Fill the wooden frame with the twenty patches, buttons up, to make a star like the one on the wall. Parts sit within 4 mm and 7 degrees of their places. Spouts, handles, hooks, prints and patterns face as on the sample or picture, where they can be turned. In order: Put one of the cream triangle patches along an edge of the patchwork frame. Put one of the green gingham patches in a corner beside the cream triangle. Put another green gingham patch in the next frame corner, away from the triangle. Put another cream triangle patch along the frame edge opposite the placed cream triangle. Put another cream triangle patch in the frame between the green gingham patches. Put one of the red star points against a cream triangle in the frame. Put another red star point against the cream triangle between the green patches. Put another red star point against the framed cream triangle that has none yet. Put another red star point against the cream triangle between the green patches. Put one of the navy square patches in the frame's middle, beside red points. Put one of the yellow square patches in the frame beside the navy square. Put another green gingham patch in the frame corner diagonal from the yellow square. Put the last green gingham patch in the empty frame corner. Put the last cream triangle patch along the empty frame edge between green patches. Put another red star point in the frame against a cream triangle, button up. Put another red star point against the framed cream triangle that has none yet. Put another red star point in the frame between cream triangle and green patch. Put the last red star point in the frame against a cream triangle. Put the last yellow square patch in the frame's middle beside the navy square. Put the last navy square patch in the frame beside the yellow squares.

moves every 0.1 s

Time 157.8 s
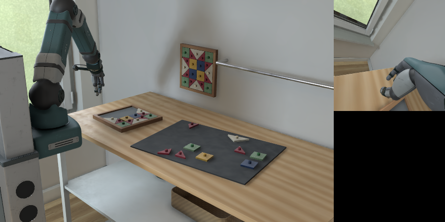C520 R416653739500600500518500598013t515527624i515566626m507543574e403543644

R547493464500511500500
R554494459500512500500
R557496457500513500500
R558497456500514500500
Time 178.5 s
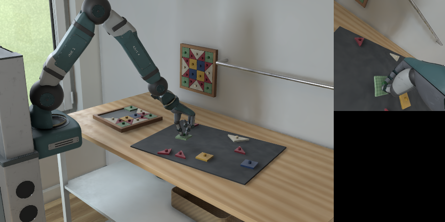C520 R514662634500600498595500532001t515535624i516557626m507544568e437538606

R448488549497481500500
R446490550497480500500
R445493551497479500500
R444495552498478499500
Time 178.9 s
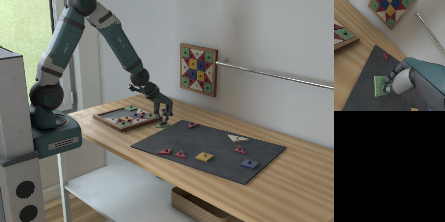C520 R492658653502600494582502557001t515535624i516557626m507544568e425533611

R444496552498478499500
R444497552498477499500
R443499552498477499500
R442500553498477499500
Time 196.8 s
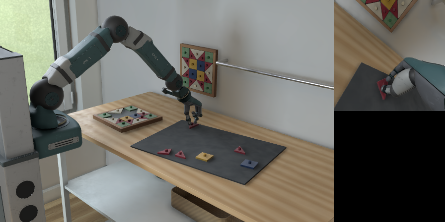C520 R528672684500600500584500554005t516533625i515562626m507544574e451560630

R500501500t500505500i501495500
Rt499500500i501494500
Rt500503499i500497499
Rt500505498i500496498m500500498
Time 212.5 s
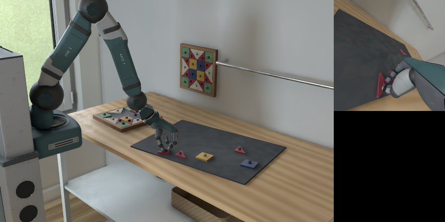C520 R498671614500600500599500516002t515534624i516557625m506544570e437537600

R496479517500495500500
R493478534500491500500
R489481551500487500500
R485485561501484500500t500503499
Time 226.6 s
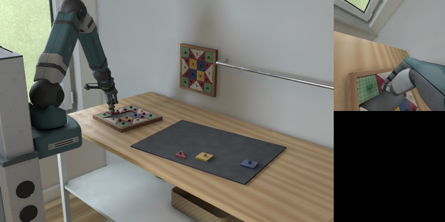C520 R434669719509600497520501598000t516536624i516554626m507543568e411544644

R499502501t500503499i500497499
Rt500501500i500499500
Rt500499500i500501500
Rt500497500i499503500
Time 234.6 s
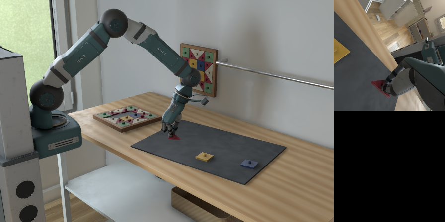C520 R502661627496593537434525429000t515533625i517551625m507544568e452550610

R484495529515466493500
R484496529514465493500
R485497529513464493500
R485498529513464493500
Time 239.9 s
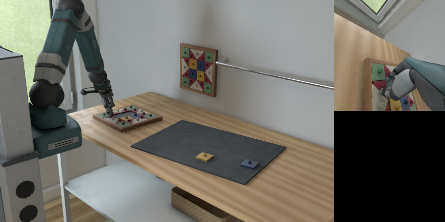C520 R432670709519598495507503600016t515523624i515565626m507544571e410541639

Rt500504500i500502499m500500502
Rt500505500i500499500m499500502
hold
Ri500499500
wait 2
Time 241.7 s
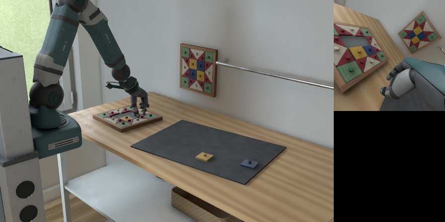C520 R473657670508599492562502578013t515527624i515567625m506543574e418532615

R555498446502522501500
R554499445502522501500
R553500445502522501500
R553501444502521501500
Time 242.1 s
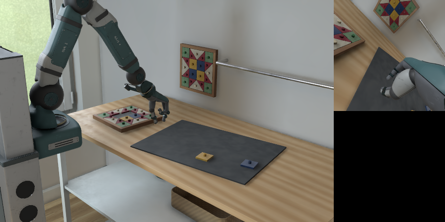C520 R494657649503600494583501555013t515527624i515567625m506543574e424533609

R553502444502520500500
R551502443502520500500
R550503443502519500500
R550504443502518500500
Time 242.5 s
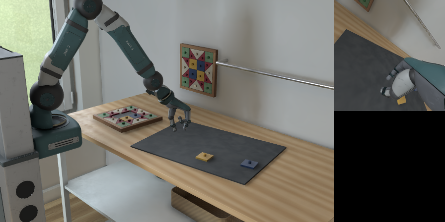C520 R514657628500600497596501530013t515527624i515567625m506543574e434536603

R547506446502517500500
R541507452502514500500
R531507462501510499500
R522507472501507499500
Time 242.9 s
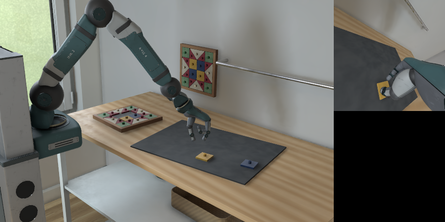C520 R530660609499600500600501510013t515527624i515567625m506543574e443541597

R514507481500505499500
R509507488
R505505493
hold
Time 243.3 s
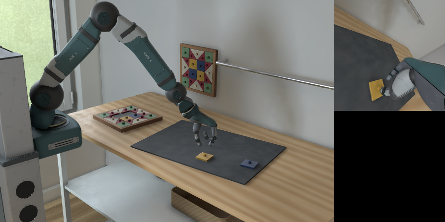C520 R534663604500600500600500506013t515527624i515567625m506543574e447544596

R500500499500500500500
hold
hold
R500508500
R500516500
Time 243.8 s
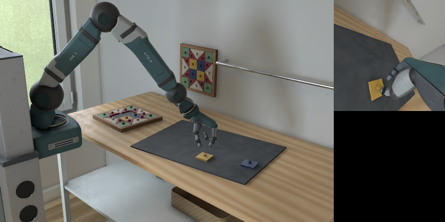C520 R534664604500600500600500505013t515527624i515567625m506543574e448545595

R500520500
R500518499t500504500i500495500
R499514499
R500509500t500504500i500495500
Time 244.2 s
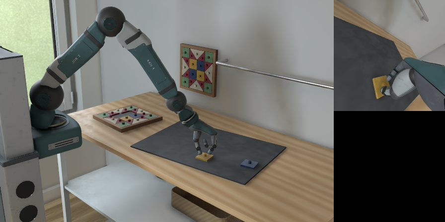C520 R534671603500600500600500505009t515530624i515564625m506543574e452548596

R500505500t500504500i501495500
Rt500504500i501495500
Rt500504500i501495500
Rt500499500i500494500
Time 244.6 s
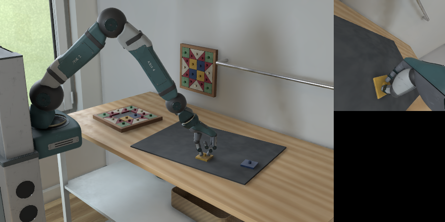C520 R534672603500600500600500505003t515533625i516559626m506543574e453549596

Ri500494500
Rt500501500
Rt501507498i501496498m500500499
Rm501500497
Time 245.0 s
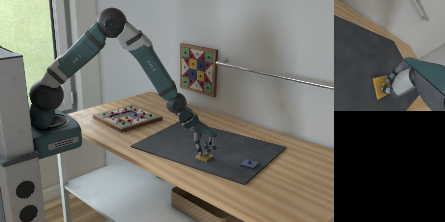C520 R535672603500600500600500505002t515532625i516555626m506543574e453549596

R499500500
R499493501t500505499m500500497
R498485504m500500497
R489479516500496500500
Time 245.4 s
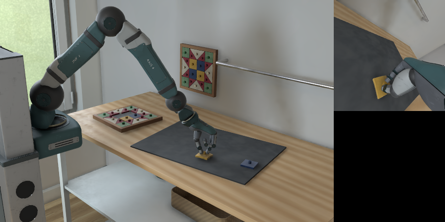C520 R534669604500600500600500506001t515533624i516556626m506543570e451547596

R479477529499492500500
R470479543498488500500
R464484552498485500500
R461488557498483500500
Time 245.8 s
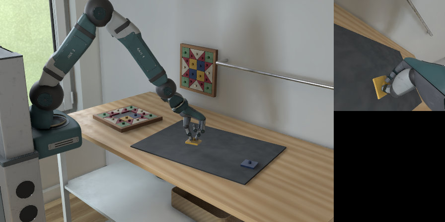C520 R523661620501600498598500521001t515533624i516556626m506543569e441540601

R459491560498482501500
R459493560498481501500
R458495561498480500500
R458496561498480500500
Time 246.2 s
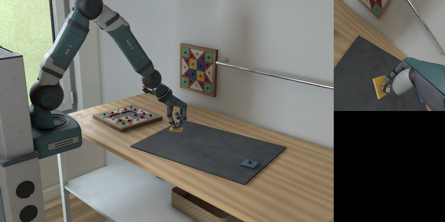C520 R507658643502600494589501546001t515533624i516556626m506543569e431536608

R458497561498480500500
R458498561498479499500
R457499561498479499500
R456500562498480499500
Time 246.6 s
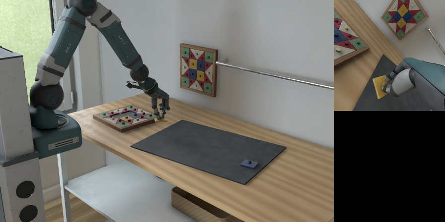C520 R490657666506599491572502570001t515533624i516556626m506543569e425535616

R456500562498480500500
R456501561498480499500
R456502561499480499500
R456504561499481499500
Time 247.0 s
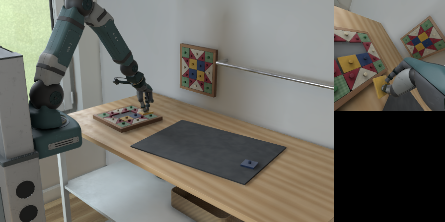C520 R474657690510599490549504587001t515533624i516556626m506543569e421536625

R456506560499482499500
R459507555499483499500
R463508549500486499500
R471508539500489499500
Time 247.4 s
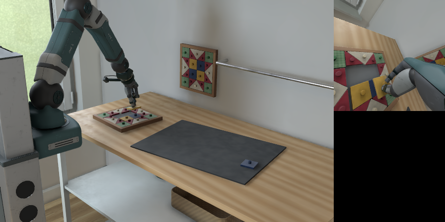C520 R459659712514599491528505596001t515534624i516556626m506543569e418541636

R478509528500492499500
R486509518
R491508510501498500500
R495505505
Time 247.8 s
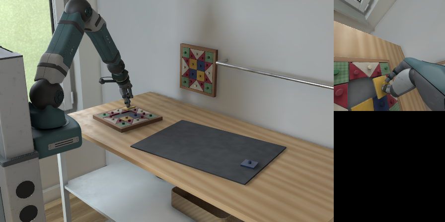C520 R452663721516598492520505598001t515534624i516556626m506543569e417545642

hold
hold
hold
hold
R501505500501502501500
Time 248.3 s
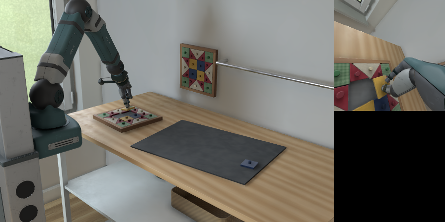C520 R452664721516598492520504598001t515534624i516556626m506543569e416545642

R502511500501504502500
R502513500501503502500
R501510500
R501507500
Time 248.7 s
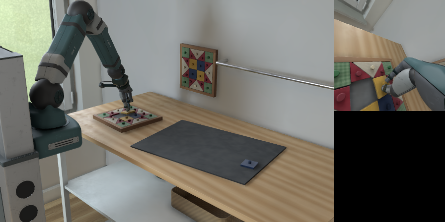C520 R452668721513599493523504597001t515534624i516556626m506543569e418547644

R501504501
R501503501
R500503500t501503499i500497499
Rt500501500i500499500
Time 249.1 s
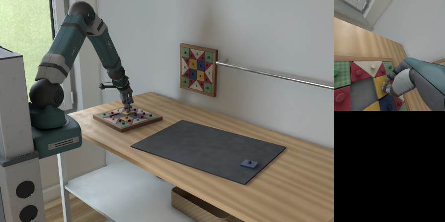C520 R453670721514599493523504597001t515533624i516556626m506543569e418548645

Rt500499500i500501500
Rt500497500i500503500
Rt500495500i500505500
Rt500493500i499510499m500500502
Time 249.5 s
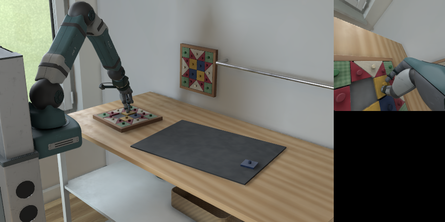C520 R453670721514599493523504597007t515529624i516560626m507543569e418548645

Rt500497500i499508500
Ri499504500m500500502
Rm500500502
Rm500500502
Rm500500502
Rm500500502
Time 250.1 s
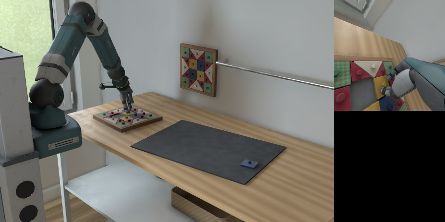C520 R452670721514599493523504597012t515527624i515566626m507543573e418548645

hold
R500499500
R501492499500501500500
R504485496
R515481484500505500500
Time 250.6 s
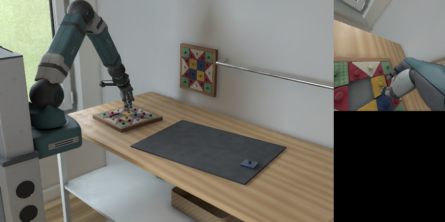C520 R454666720513599493525504597012t515527624i515566626m507543574e418547644

R528482470501509501500
R540485458501513501500
R547488451501516501500
R550491447501517501500
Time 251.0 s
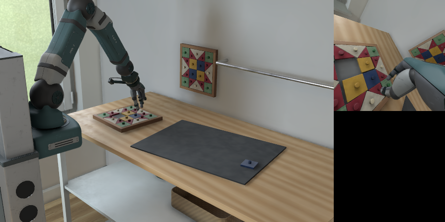C520 R470660703510599492543502590012t515527624i515566626m507543574e421541633

R551493446501518501500
R552495445501518501500
R553496445501519501500
R552497444501518501500
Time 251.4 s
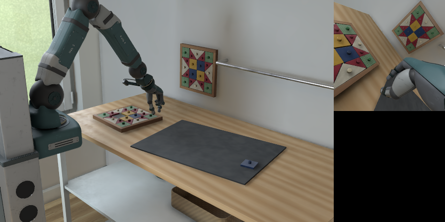C520 R489658681506600492565502576012t515527624i515566626m507543574e426538624

R552497444501518501500
R553497444501518501500
R553498444501518501500
R552499443501518500500
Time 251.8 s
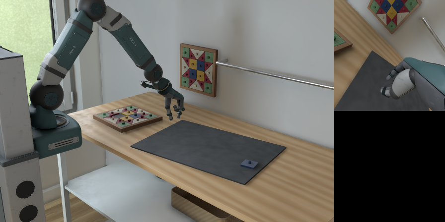C520 R510657659503600493582502556012t515527624i515566626m507543574e433539616

R552500442502518500500
R552500443502517500500
R552500443501516500500
R552501443501516500500
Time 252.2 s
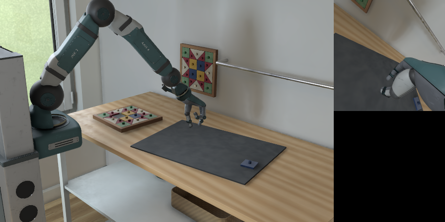C520 R530657637500600495594501535012t515527624i515566626m507543574e442542609

R551501443502515500500
R551502443502515499500
R550503443502514499500
R550504443501513499500
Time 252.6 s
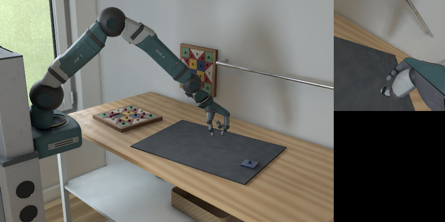C520 R550658615500600498599501515012t515527624i515566626m507543574e452549601

R550504444501512499500
R547505448501511499500
R542506453501510499500
R533507462501508499500
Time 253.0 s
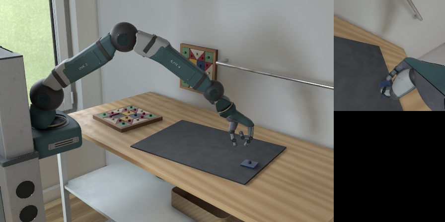C520 R568660595499600500600501500012t515527624i515566626m507543574e463560593

R524507472501505499500
R515507483500503499500
R509506489
R505504494
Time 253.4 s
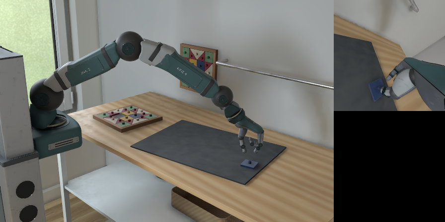C520 R574662588500600500600500496012t515527624i515566626m507543574e467567589

hold
R500500500500500500500
hold
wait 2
R500508500
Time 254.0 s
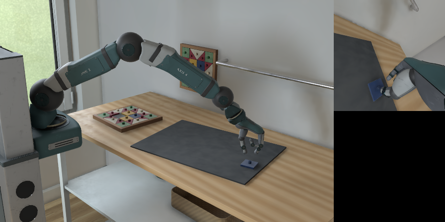C520 R574663588500600500600500496012t515527624i515566626m507543574e468568589

R500516500
R500520499
R500518499t500505500i500494500
R500513500
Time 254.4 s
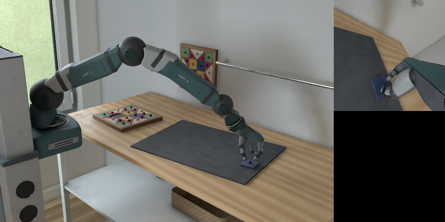C520 R574670588500600500600500496008t515530624i515564626m507543574e470572589

R499510500t500505500i501494500
Rt500504500i501494500
Rt500504500i501494500
R500501500t500505500i501493500
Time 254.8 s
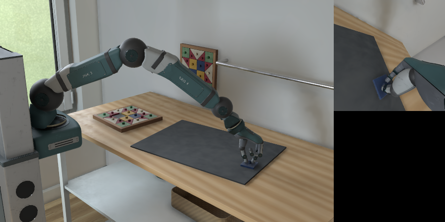C520 R574672588500600500600500495002t515534625i516558626m507543574e470573589

Rt500501499i500497499
Rt501505498i501495498m500500499
Rm500500497
Rt501507499i501494499
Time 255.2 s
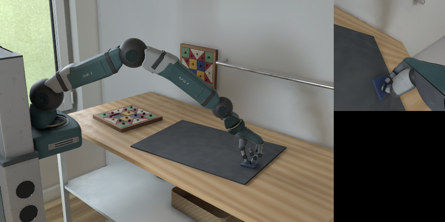C520 R574672588500600500600500495001t515534624i516557626m507543572e470573589

Rt500506499i501494498m500500497
R500500501
R499493501
R496485504m500500498
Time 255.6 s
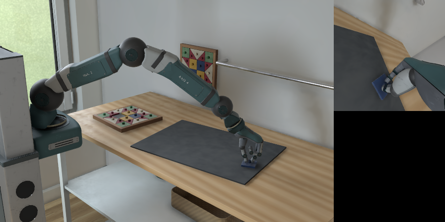C520 R574670588500600500600500496001t515534625i516556626m507543570e470572589

R484479515500498500500
R470479528500495500500
R458482539499493500500
R451486546499491500500
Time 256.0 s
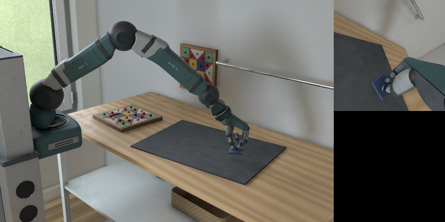C520 R561662600501600499600499503001t514534625i516556626m507543568e462560593

R449490549500490501500
R448492551500490501500
R447494551500489501500
R447495552499488501500
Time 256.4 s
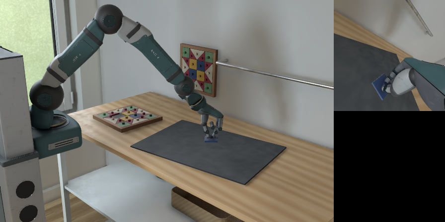C520 R539659620501600499598500518001t514534625i516556626m507543568e450547601

R447496552499487501500t502506499i500495499
R447497553500487500500
R446497553500486500500
R446498553500485501500
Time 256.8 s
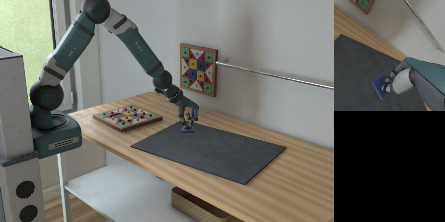C520 R518658641502600498593499537001t515534625i516557626m507543568e438539608

R446499553499484501500
R446500553500484501500
R446499553500484500500
R445500554500483500500
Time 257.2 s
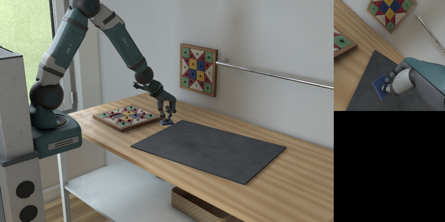C520 R496657661502600497582500557001t515534625i516557626m507543568e429536613

R445501554500482500500
R445502554500482500500
R444502554500482500500
R443503554500482501500
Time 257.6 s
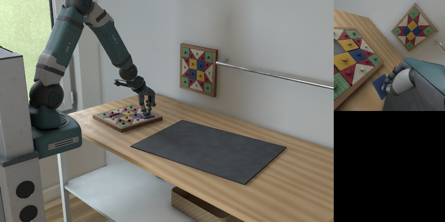C520 R475658682503600497565500576001t515534625i516557626m507543568e421535620

R443504554500482501500
R444505554500482500500
R447506551500483500500
R451508546500485500500
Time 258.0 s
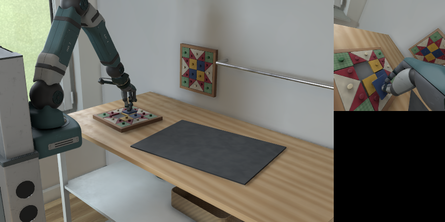C520 R454660702504600497544501590001t515534625i516557626m507543568e416537629

R461508536500489500500
R471508526500492500500
R481508517501495500500
R488508511501497500500
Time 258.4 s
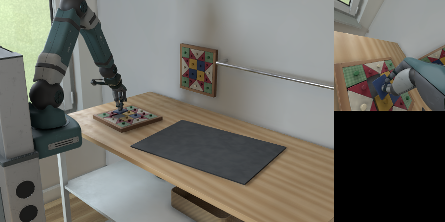C520 R444664711505600498535500594001t515534625i516557626m507543568e413540636

R493505506
hold
hold
hold
hold
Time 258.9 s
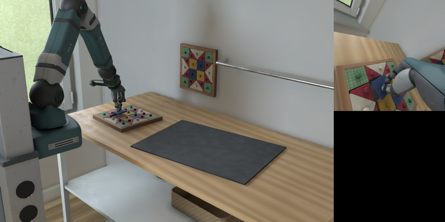C520 R443665712505600498534500594001t515534625i516557626m507543568e413541637

R501503500501504503500
R502506499502508505500
R502508499502510506500
R502509499502509505500
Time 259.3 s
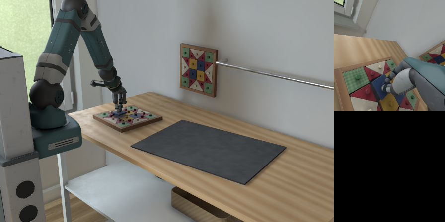C520 R443667712499600500542500591001t515534625i516557626m507543568e414542638

R501508500502505503500
R501506500501502501500
R500504500
R500503500t502504499i501496499
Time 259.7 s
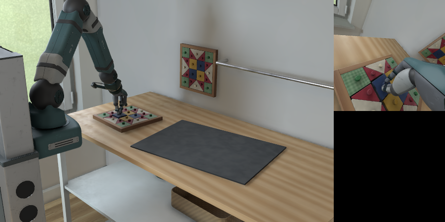C520 R443669712496600502547500588001t515534625i516557626m507543568e415543640

R500502500t500501500i500499500
Rt500499500i500501500
Rt500497500i500503500
Rt500495500i499505500
